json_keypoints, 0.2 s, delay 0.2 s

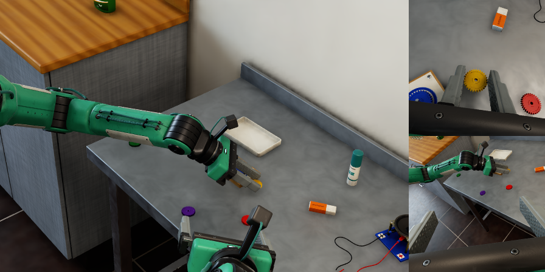R 591 -51 334, -12 92 -37, 98 5 -20, 110. L 652 410 44, 81 1 -59, 1 -100 0, 31. Camera 598 -798 1093, -4 79 -61, 100 8 3
{"right": {"points": [605.7, -161.3, 378.6, 527.4, -54.1, 346.9, 654.6, -47.9, 320.6]}, "left": {"points": [554.6, 408.8, 114.0, 652.1, 385.0, 43.6, 651.4, 435.9, 43.8]}}

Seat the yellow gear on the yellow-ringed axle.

{"right": {"points": [604.8, -161.2, 379.0, 526.7, -53.9, 347.2, 653.9, -47.7, 321.1]}, "left": {"points": [505.0, 468.5, 134.0, 604.2, 463.9, 63.5, 597.3, 505.2, 63.5]}}
